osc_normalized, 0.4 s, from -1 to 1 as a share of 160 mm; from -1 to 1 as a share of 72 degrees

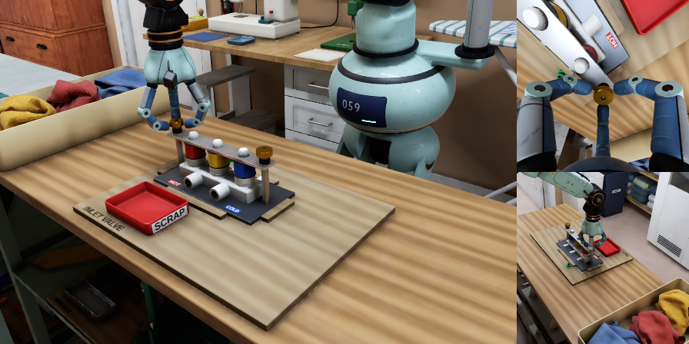R 581 -76 111, -1 -1 -100, 40 -92 0, 33, tips 0 -25 133, 21 12 132, -21 12 133. Base. Camera 1068 603 436, -64 -62 -46, -68 73 -4

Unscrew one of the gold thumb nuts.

[-0.001, -0.002, 0.003, 0.003, 0.002, -0.717, 0.53, 0.000, 0.000, 0.000, 0.000, 0.000, 0.000, 0.000, 0.000, 0.000, 0.000, 0.000, 0.000]
